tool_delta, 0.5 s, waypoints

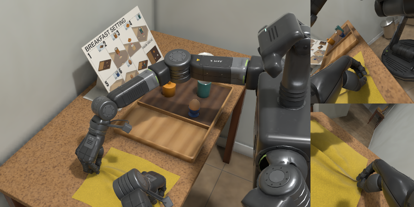R -209 915 705, 0 100 -1, -50 -1 -87, 0, tips 15 36 126, 25 49 125, 6 50 126, -9 40 58, -21 40 52. L -3 917 588, 0 100 1, -50 1 -87, 0, tips 16 -40 122, 23 -55 124, 6 -54 124, -11 -43 56, -22 -42 51. Base. Camera 1732, 0 66 75, 100 0 0

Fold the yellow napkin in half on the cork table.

R500513440t501517494i497494498m499493496r499503498l500501499 L500513440t500495498i500502499m500502499r501501501l501500501 B500500500
